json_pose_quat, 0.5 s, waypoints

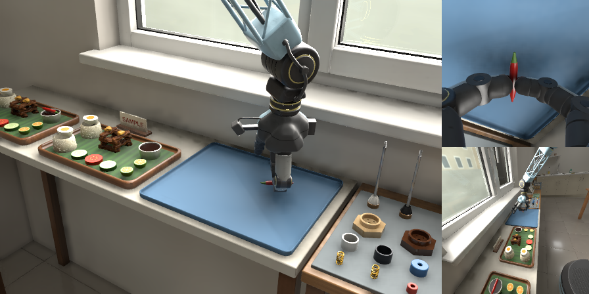R 728 -435 837, 11 5 -99, 88 46 12, 1, tips 0 -15 158, 30 112 167, 0 9 160, -30 112 167. Camera -68 -688 1336, 80 39 -45, 45 -89 2
{"arm": {"position": [0.728, -0.435, 0.837], "rotation": [0.034, 0.516, 0.855, 0.052], "gripper": 0.001, "thumb": [0.000, -0.015, 0.158], "index": [0.030, 0.112, 0.167], "middle": [0.000, 0.009, 0.160], "ring": [-0.030, 0.112, 0.167]}}

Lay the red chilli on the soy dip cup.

{"arm": {"position": [0.727, -0.350, 0.850], "rotation": [0.016, 0.269, 0.961, 0.058], "gripper": 0.000, "thumb": [0.000, -0.014, 0.157], "index": [0.030, 0.112, 0.166], "middle": [0.000, 0.007, 0.159]}}
